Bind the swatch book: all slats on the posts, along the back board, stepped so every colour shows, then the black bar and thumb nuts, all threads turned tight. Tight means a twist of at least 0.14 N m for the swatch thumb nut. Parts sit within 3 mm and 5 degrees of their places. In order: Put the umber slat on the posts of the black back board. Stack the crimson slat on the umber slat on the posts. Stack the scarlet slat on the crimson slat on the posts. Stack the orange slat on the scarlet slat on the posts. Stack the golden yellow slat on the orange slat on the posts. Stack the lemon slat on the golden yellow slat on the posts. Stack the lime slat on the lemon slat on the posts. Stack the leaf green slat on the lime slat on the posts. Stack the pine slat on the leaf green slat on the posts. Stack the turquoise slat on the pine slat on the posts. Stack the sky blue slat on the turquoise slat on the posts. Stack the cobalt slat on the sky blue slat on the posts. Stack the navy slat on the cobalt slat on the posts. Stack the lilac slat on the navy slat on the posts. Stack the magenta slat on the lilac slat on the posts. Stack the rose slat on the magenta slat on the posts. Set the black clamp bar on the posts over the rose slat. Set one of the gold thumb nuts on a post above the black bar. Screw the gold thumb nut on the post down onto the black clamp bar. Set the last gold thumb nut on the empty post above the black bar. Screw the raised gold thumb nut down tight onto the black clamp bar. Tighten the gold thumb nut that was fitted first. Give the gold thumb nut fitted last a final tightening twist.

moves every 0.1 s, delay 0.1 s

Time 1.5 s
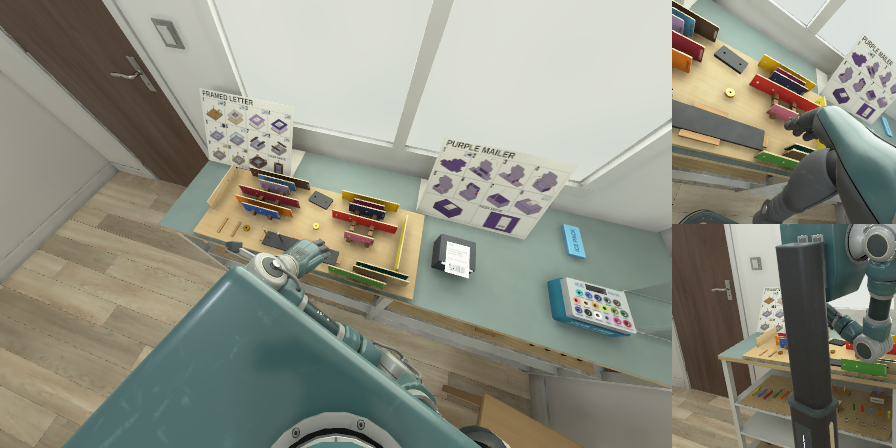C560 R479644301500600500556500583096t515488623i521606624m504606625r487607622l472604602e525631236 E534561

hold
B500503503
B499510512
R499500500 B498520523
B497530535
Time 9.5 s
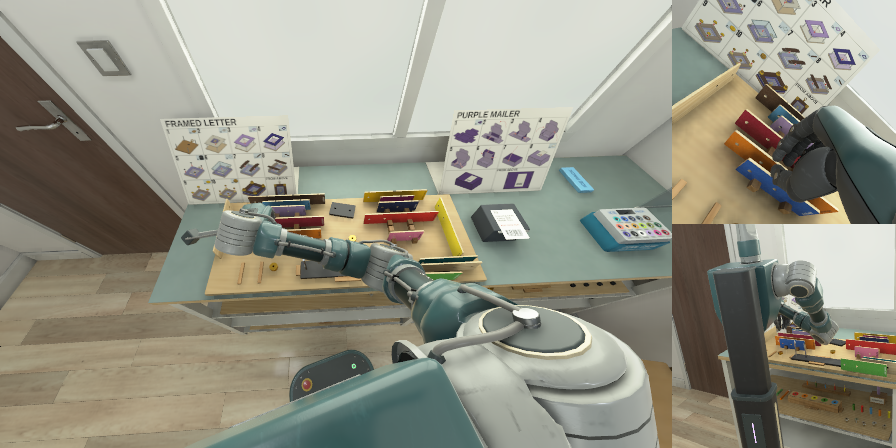C556 R444635340497599511484489598005t515537623i521556625m504558625r488559622l472562609e528617300 E482556

R506500550504503501500t500498500i500501500m500500501e504489513
R506500550504504501500t499492503i500506502m500502501e502488513
R505501549504504501500e499488513
R505502547503504501500
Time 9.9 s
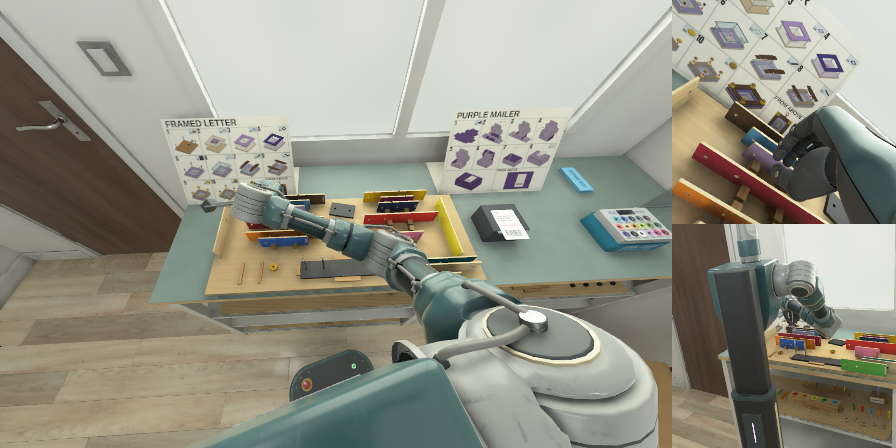C556 R447635362496599516489483598005t515537623i521558625m504558625r488559622l472562609e529612306 E482556

R505507541503503501500
R504512533503502501500
R503518524503502501500
R501520517
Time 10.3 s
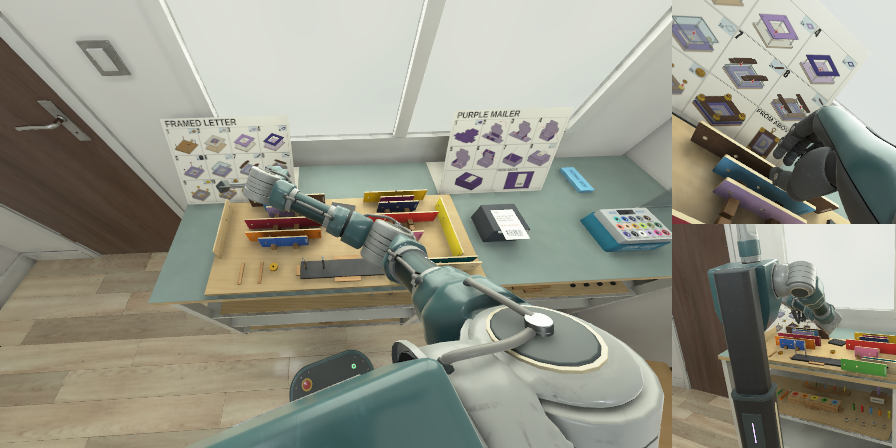C556 R449639379496598520493480598008t515535624i521559625m504558625r488559622l472562609e528608309 E482556

R500517510
R500510505
R500505501501501500500
hold
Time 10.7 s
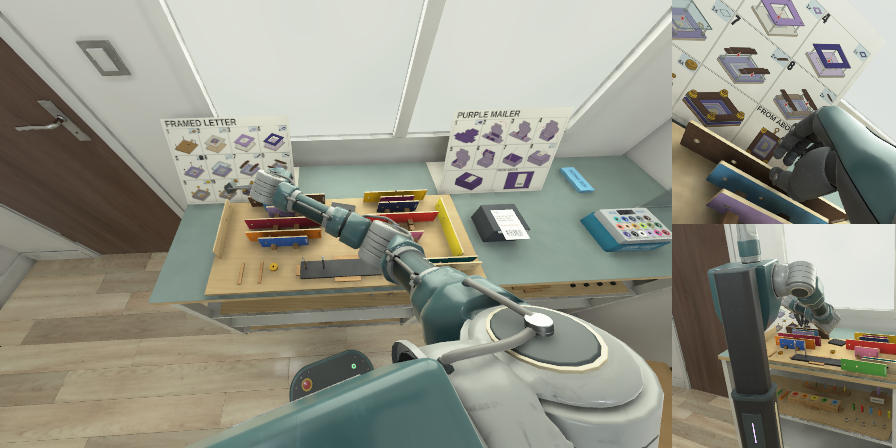C556 R449645384495598521494479598008t515535624i521559625m504558625r488559622l472562609e526608309 E482556

hold
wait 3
R499498498
hold
hold
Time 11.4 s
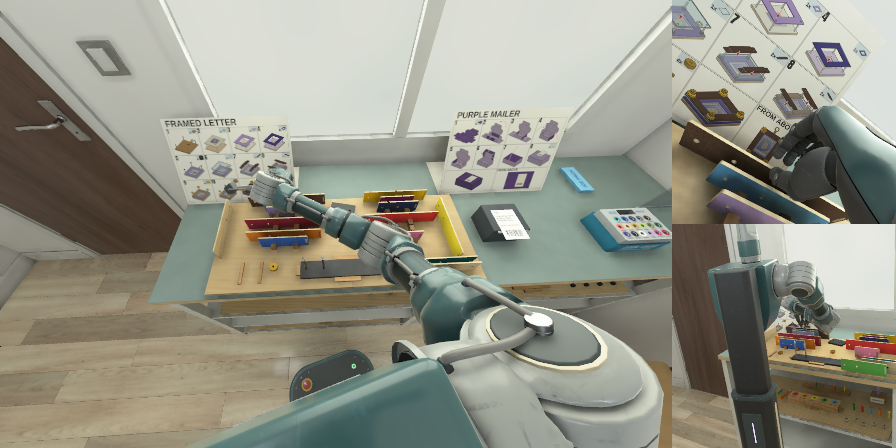C556 R449645384496598521495478598008t515535624i521559625m504558625r488559622l472562609e526608309 E482556

hold
R500501500
R501504502
R502506502501500500500
R501508502
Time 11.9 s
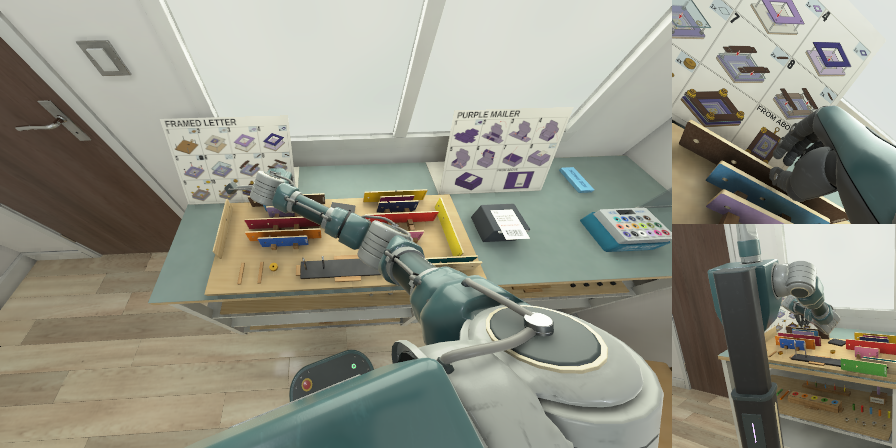C556 R449646384495598521495478598008t515535624i521559625m504558625r488559622l472562609e526608309 E482556

R501510501
R500510499
R500509498
R499507499
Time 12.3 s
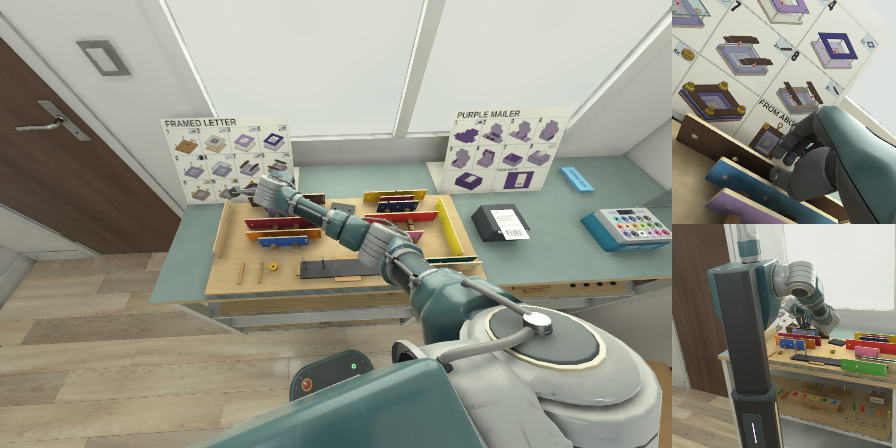C556 R450650385496597522495478597008t515535624i521559625m504558625r488559622l472562609e526609308 E482556

hold
hold
Rt500501501i500497500m500497500r500496500l500497500
Rt500503501i500495500m500495500r500494500l500494500
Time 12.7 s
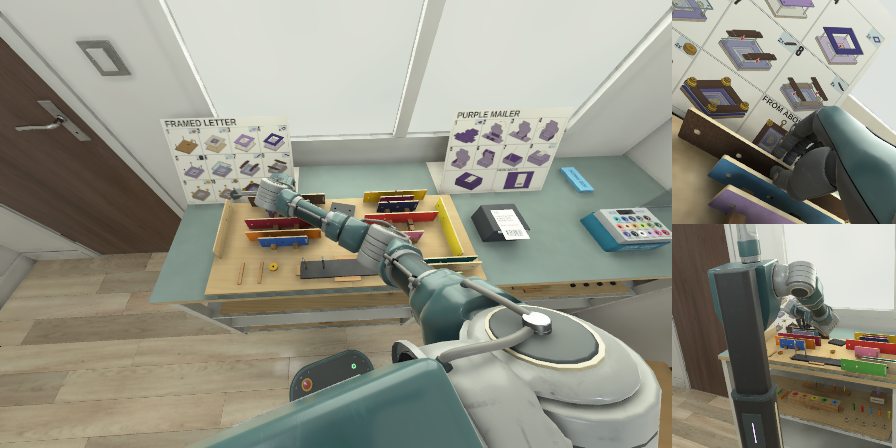C556 R450652385495597522495478597007t515536624i521559625m504558625r488559622l472562609e525610308 E482556

Rt500504500i500494500m500495500r500494500
Rt500506500i500494500m500495500r500495499l501494500
Rt500505498i500498499m500500499r500498499l501495500
Rt501511496i500496498m500499499r500498499
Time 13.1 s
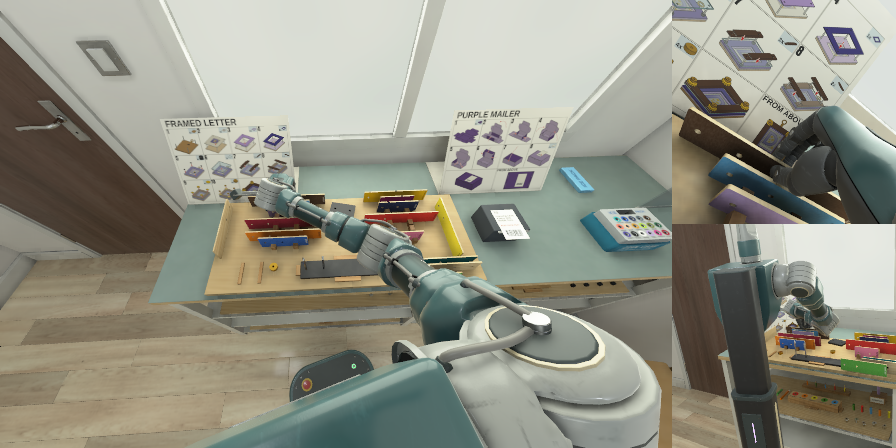C556 R450652385495597522495478597001t515537625i521554626m504554626r487554622l472555609e525610308 E482556

Rt502517493i499494496m500497498r501497499
Ri499493497
Rt502516494i499492497m501495498l500499500
Rr500496498
hold
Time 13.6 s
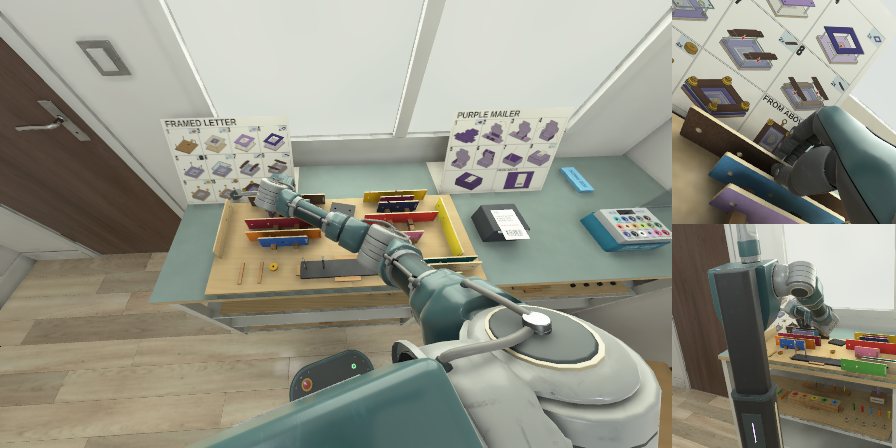C556 R450652385496597522495478597000t515539624i520554625m504554625r488554622l473551609e526610308 E482556

Ri500492497m500496498
hold
R500498499
R500493499
R500487499500499500500e502494506
R499480499497496499500
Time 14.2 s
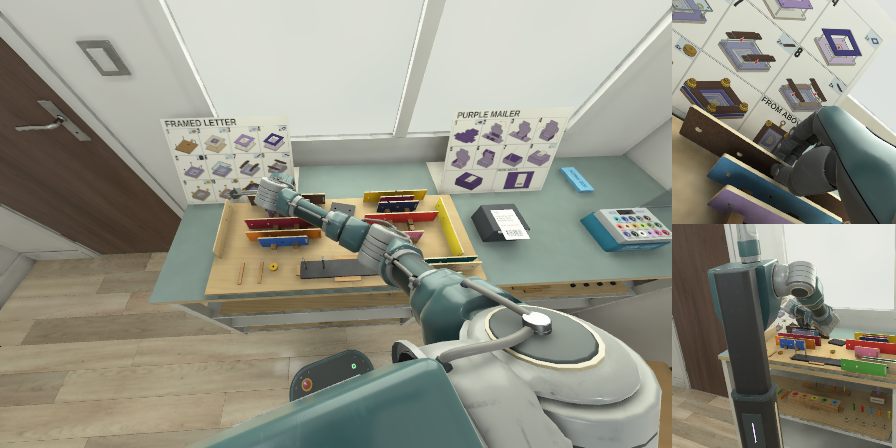C556 R450650385495597522495478597000t515539624i521554625m504554625r487554622l473551609e526610308 E482556

R500476499494493498500
R500471498491490497500
R503470496489489496500
R512471488484492496500
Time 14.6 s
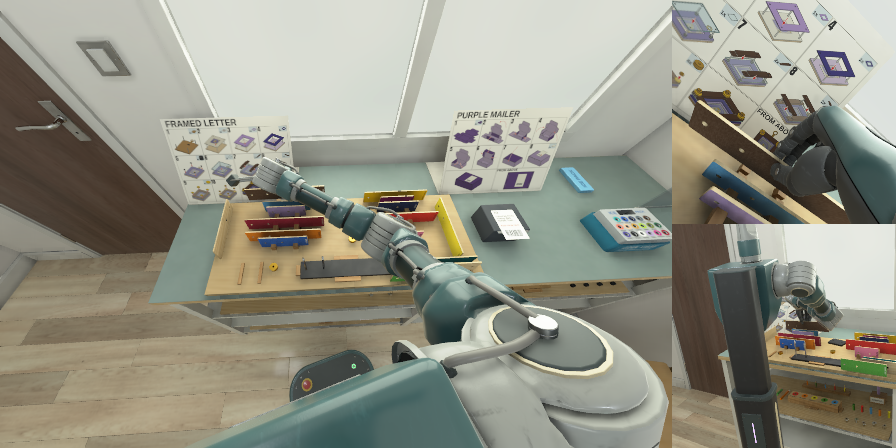C556 R450640385497599512483488598000t516539624i521554626m504553625r487552621l473551609e528605312 E482556

R521475477479497497500
R528484470476500497500e514492508
R532495466473500497500
R533500465471500497500
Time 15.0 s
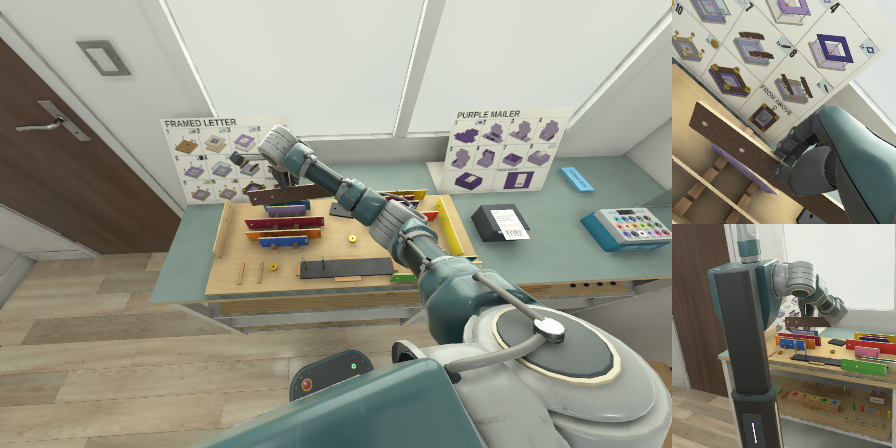C556 R460631374501598481479519596000t516539624i521554626m504553625r487552621l473551609e532600316 E482556

R532501464471500497500
R532502463471501497500
R532503462471501497500e519497501
R532504462471500497500e527490504
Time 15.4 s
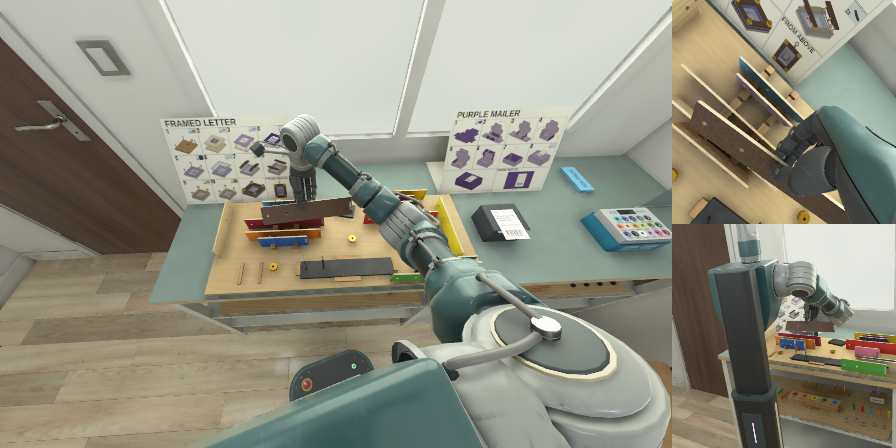C556 R474631357504582443480557580000t516539624i521554626m504553625r487552621l473551609e538601316 E482556

R533504463471500498500e530489504
R534504463470501498500t500515494i499491496r501499500e531490502
R534504463471501498500e531490501
R533505464472501499500e530491499
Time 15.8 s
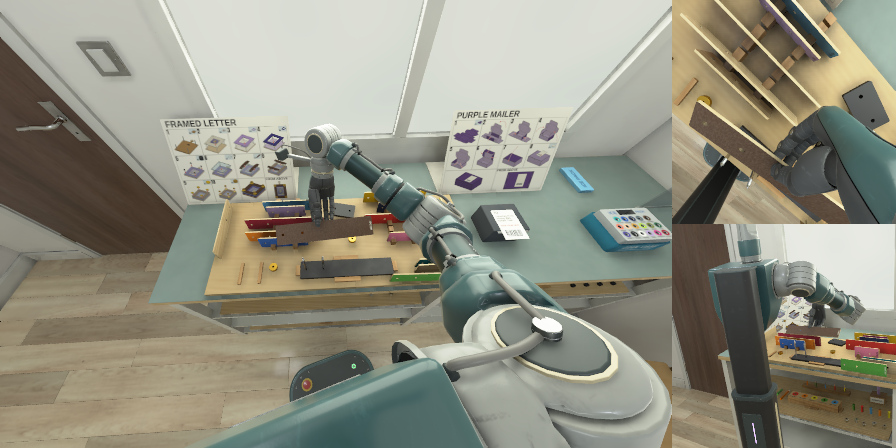C556 R488632341506551414481585549000t515540624i521554625m504553625r488552622l473551609e551598317 E482556

R531507467473501499500e527492497
R524509474479501499500e520494498
R516509481486501499500e513496498
R508507489492501499500e506498499
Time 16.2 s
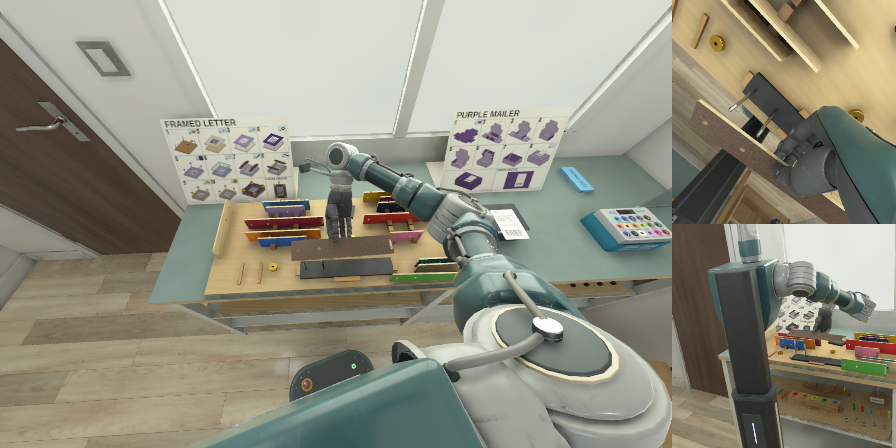C556 R499633328505520402482597519000t515540624i520554625m504553625r488552622l473551609e562594316 E482556

hold
hold
hold
hold
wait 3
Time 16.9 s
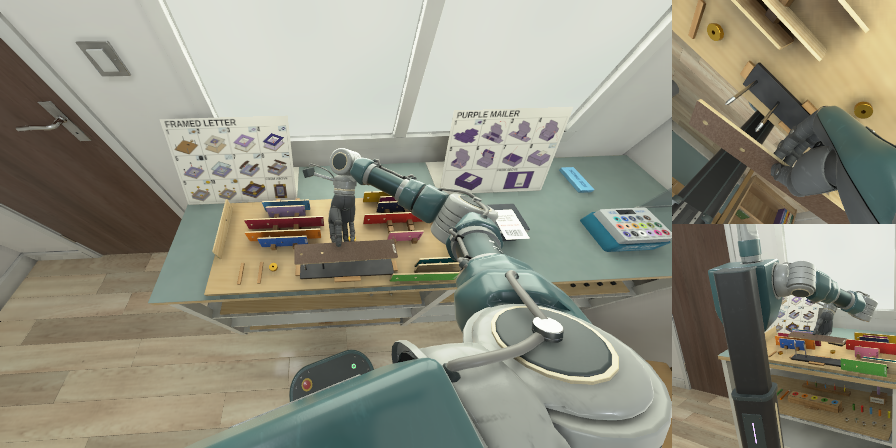C556 R501634327505515401483597514000t515540624i520554625m504553625r488552622l473551609e564594316 E482556

hold
R500504499502501498500
R500509500503503497500e502496502
R500512500504503496500e503494502
R500512501504503496500e502496502
R499511500504502498500e501499501
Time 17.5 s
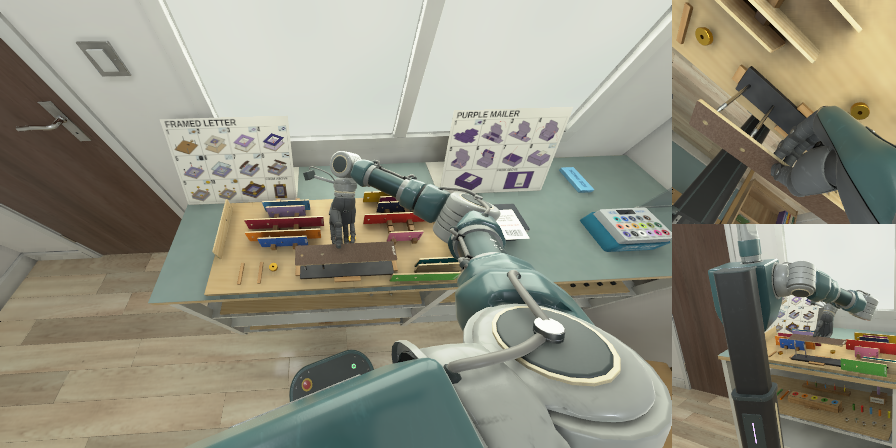C556 R501638327502519402487597518000t515540624i520554625m504553625r488552622l473551609e565593316 E482556

R499510499
R499508498502500500500
R499507498502500500500
hold
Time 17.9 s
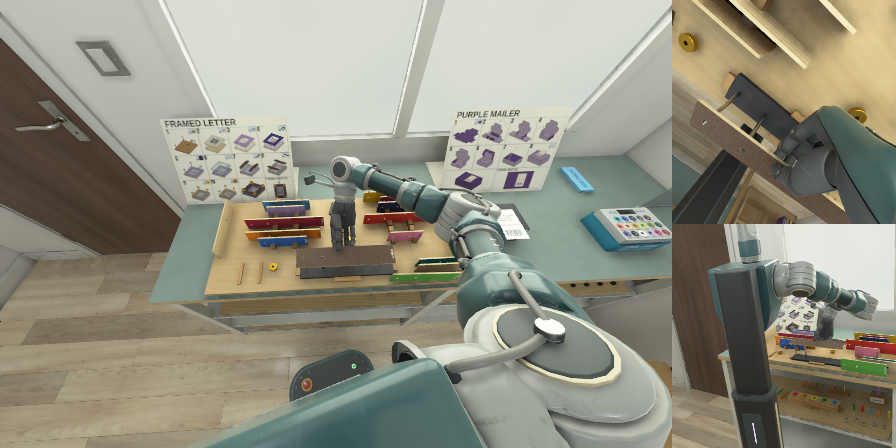C556 R501642327501522403489597522000t515540624i520554625m504553625r488552622l473551609e565593316 E482556

hold
hold
R500503499502500500500
R500507499504500500500
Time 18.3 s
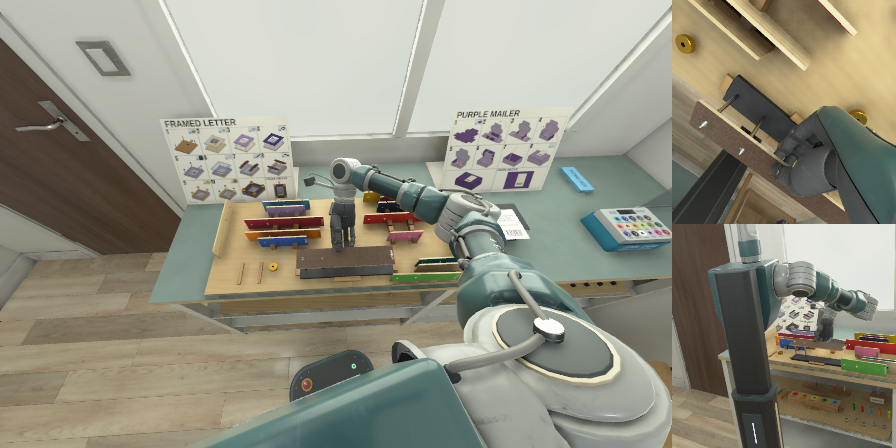C556 R501643327501524403489597523000t515540624i520554625m504553625r488552622l473551609e565593316 E482556

R500512498507500500500
R499516498508500500500
R500518498508500500500
R500517498508500501500
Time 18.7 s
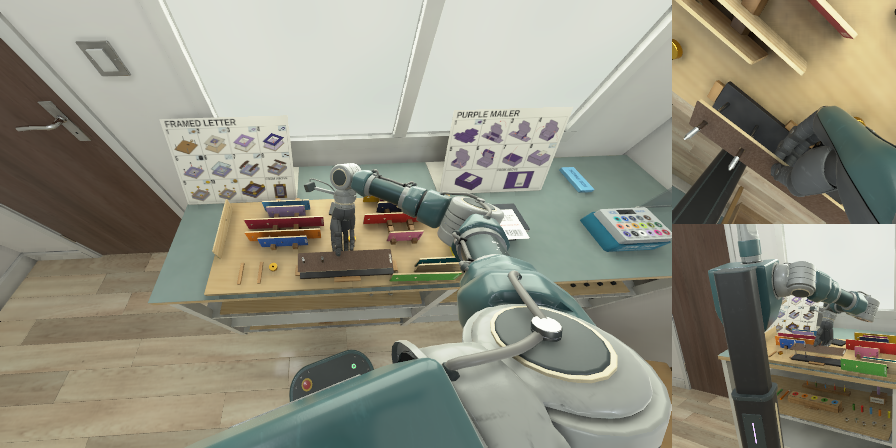C556 R501650327501533406489594533000t515540624i520554625m504553625r488552622l473551609e567594315 E482556

R500513498506500501500
R499509498504500500500t500511497i500493498m500497499
R499504499t500504499i500498499m500499500r500499500
Rt500499500i500501500m500501500r500501500
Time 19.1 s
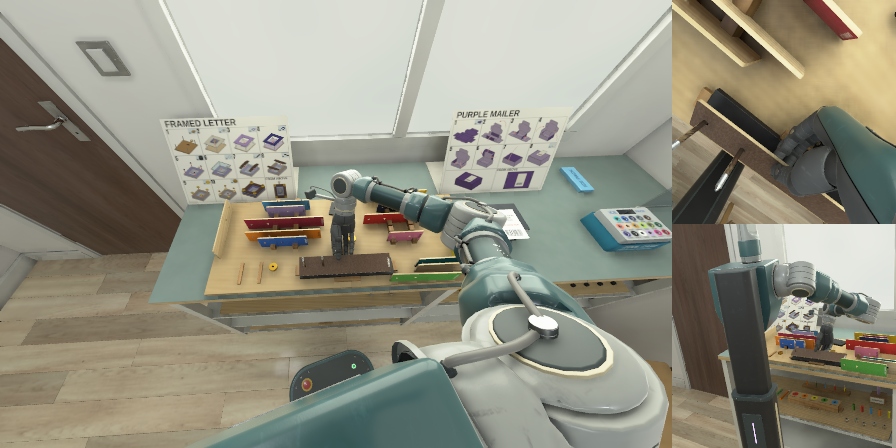C556 R501655327501540408488591540000t515539624i521554625m504553625r488552622l473551609e568595313 E482556

Rm500501500r500502500l500502500
Rt500499500i500502500m500502500r500503500l500503500
Rt500498500i500502500m500503500r500503500l500504500
Ri500502500
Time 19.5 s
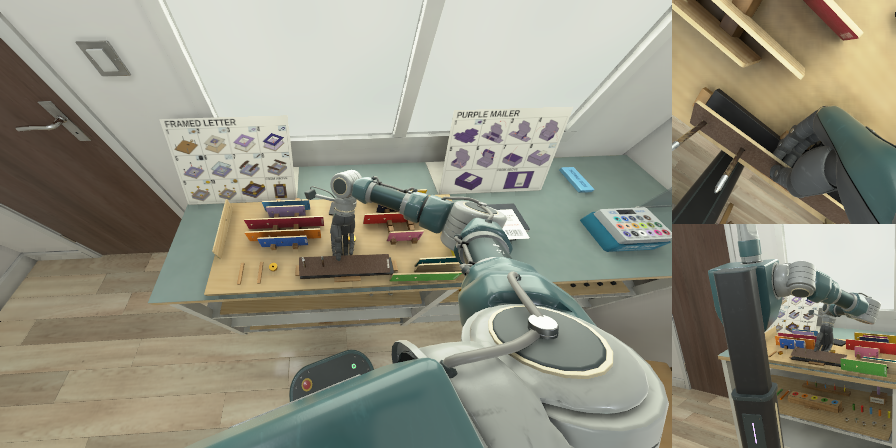C556 R501655327501540408488591540003t515538625i521557625m504556625r488555622l473553609e568596313 E482556

hold
hold
hold
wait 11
R499499504
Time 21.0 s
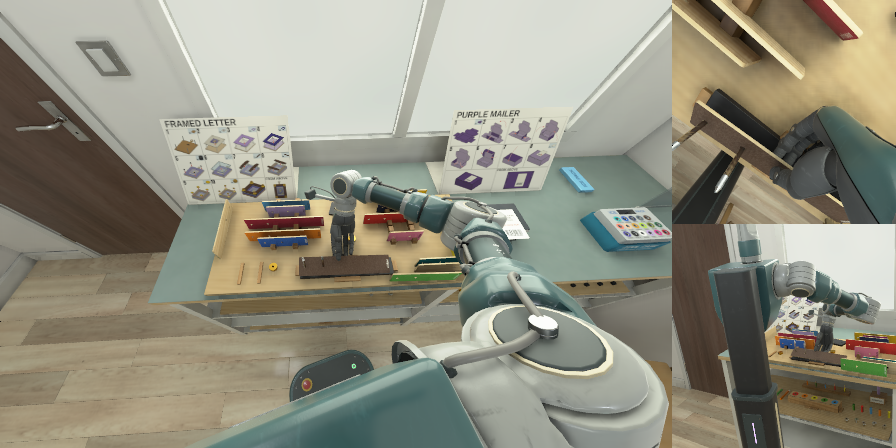C556 R501655327501540408488591540007t515536625i521558626m504558625r488556622l473555609e568595313 E482556

R499496509t500499500i500501500m500501500r500501500l500501500
R499486512503500500500r500502500
R499473512506500500500
R496460510511500500500t500499500m500501500r500504500l500504500
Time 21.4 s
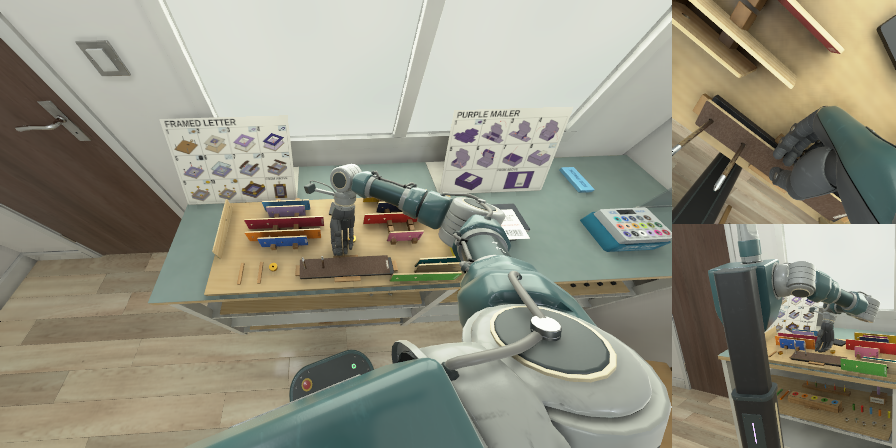C556 R501651331501543410488590542009t515535625i521559626m504558625r488558622l473556609e567594314 E482556

R491453507516500500500t500499500i500501500r500503500l500506500
R480463509521500500500t500499500m500501500l500506500
R469479514524500501500t500499500m500501500
R460490517526499501500e482493511
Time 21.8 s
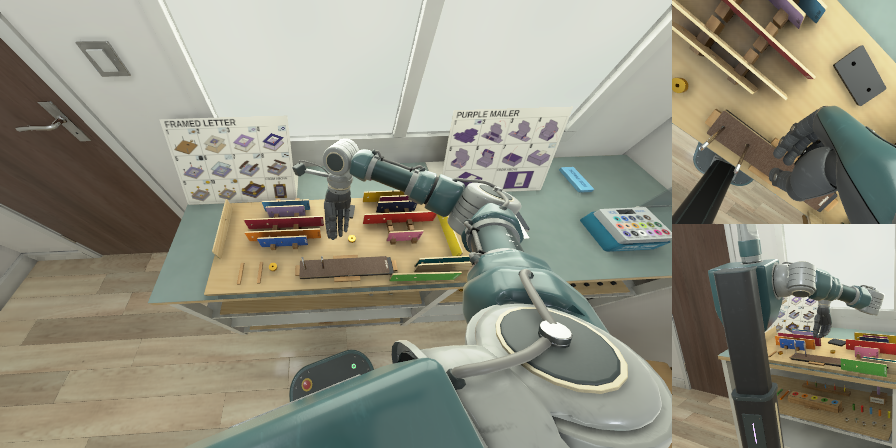C556 R494636337501565424488576564011t515534625i521560626m504559625r488561622l473562609e570587317 E482556

R458495518527499501500
R458497518528499502500
R459497518528499502500
R458497518528499502500
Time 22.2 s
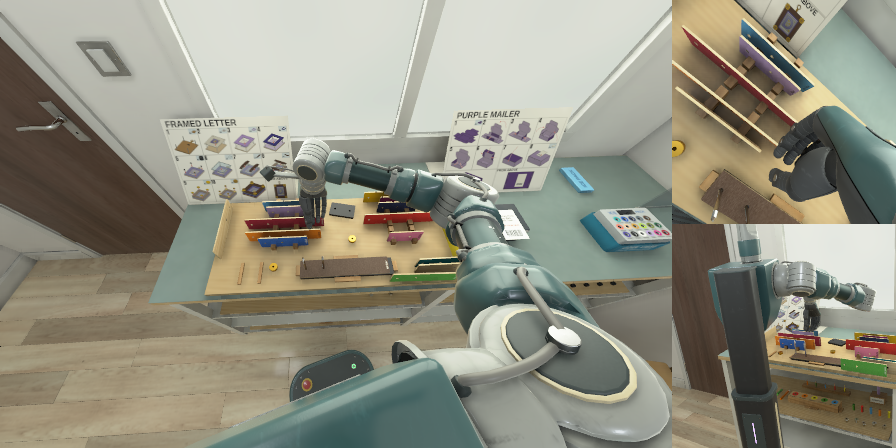C556 R477635346500589455485545588011t515533625i521560626m504560625r488561622l473563609e562586321 E482556

R458499517528499503500
R460502517527500503500
R463506515525500503500
R470516511520500502500
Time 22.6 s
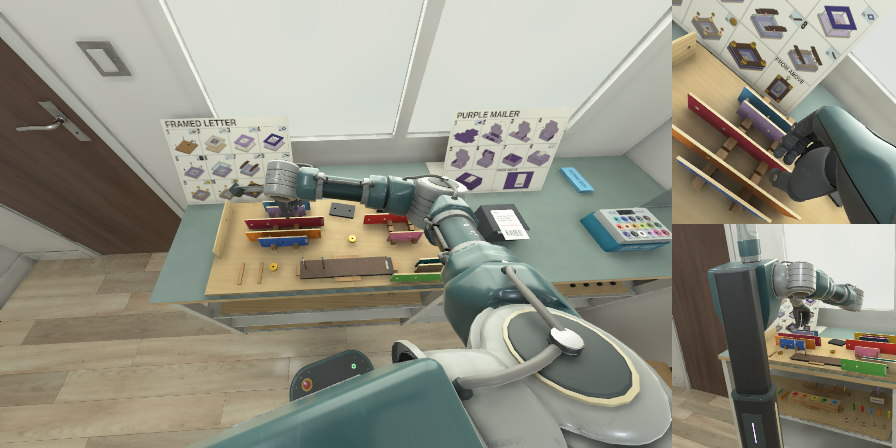C556 R460635356497600493483507598011t515533625i521560626m504560625r488561622l473563609e550588323 E482556

R479524507514500501500e483512496
R488524504509500501500e490510496
R494517502505500501500
R498509500
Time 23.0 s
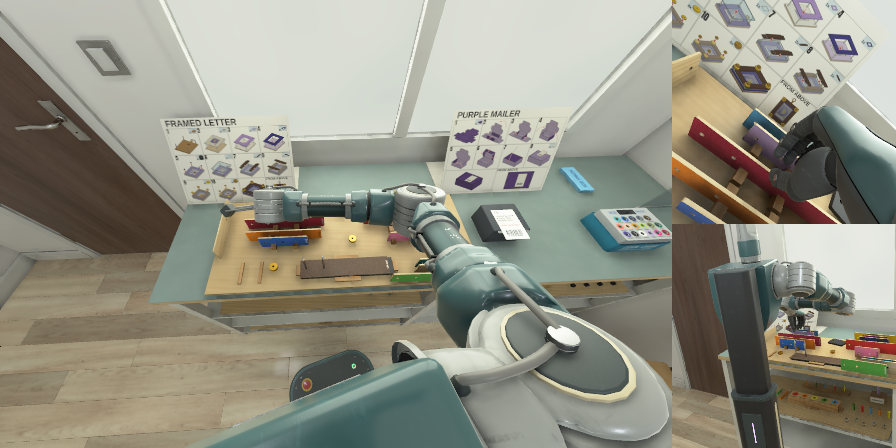C556 R452643360495599511483488598011t515533625i521560626m504560625r488561622l473563609e542592322 E482556

hold
R500501499
hold
hold
hold
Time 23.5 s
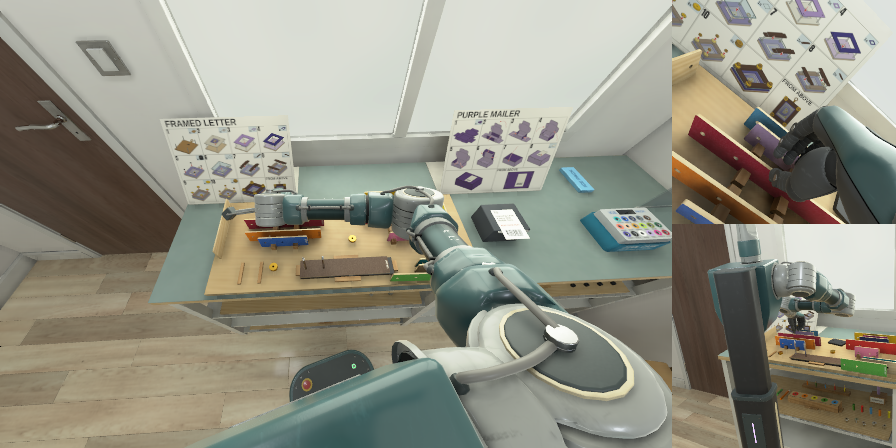C556 R452645360494599512483487598011t515533625i521560626m504560625r488561622l473563609e541593321 E482556

R498501499
R497503499
R497506498
R498509498
R498511499
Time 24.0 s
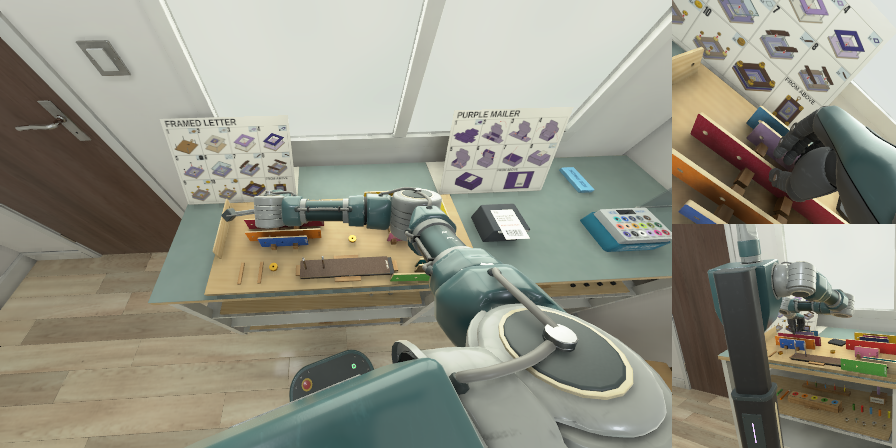C556 R451647360494599512483488598011t515533625i521560626m504560625r488561622l473563609e540594321 E482556

R499511500
R500509499
R500507498
hold
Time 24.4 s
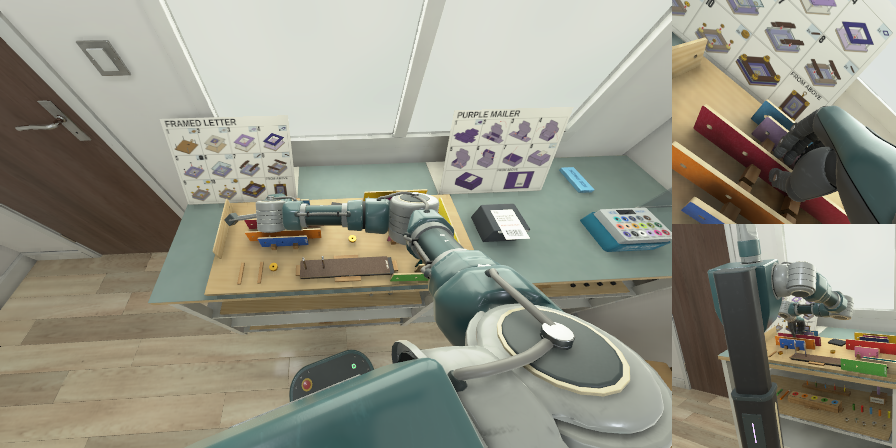C556 R451651360494599512483488598011t515533625i521560626m504560625r488561622l473563609e540596320 E482556

R499501499
hold
Rt500506500i500494500m500495500r500495500l500495500
R500499499
Rt500506500i500494500m500495500r500494500l500494500
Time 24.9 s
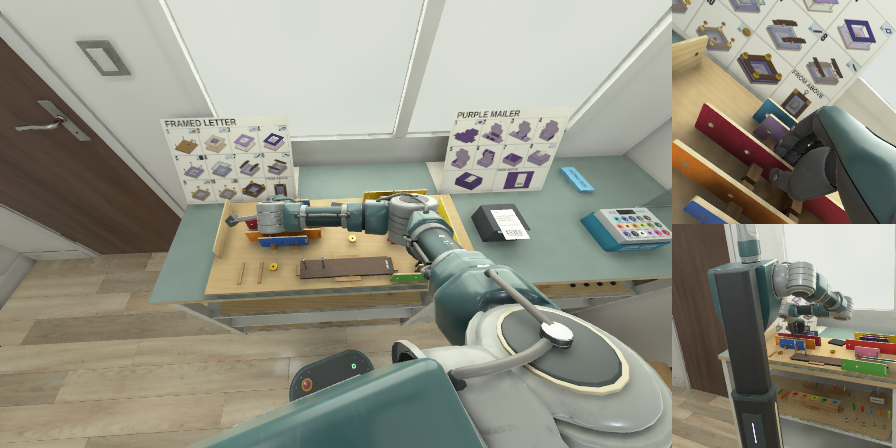C556 R451652360494599512483488598009t515535625i521559626m504559625r488560622l472562609e540597319 E482556

Rt500506500i500494500m500495500r500494500l500494500
Rt500503499i500497499m500499500r500493500l500494500
Rt501508497i500494498m500499499l500495500
Rt501515494i500492496m500498498r500498499
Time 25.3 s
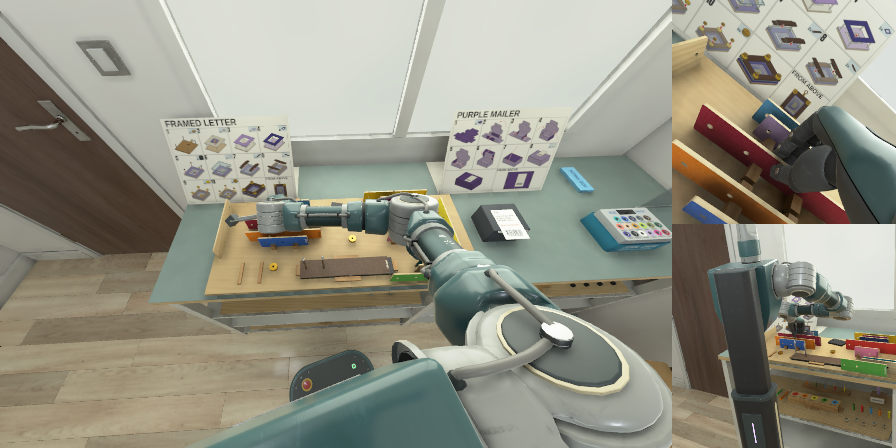C556 R451652360494599512483487598001t515538626i521555627m504554626r488552622l472554610e540596319 E482556

Rt502518493i499490496m500497498r500497499
hold
R499497499t501516494r500497498
R499492499r501496498
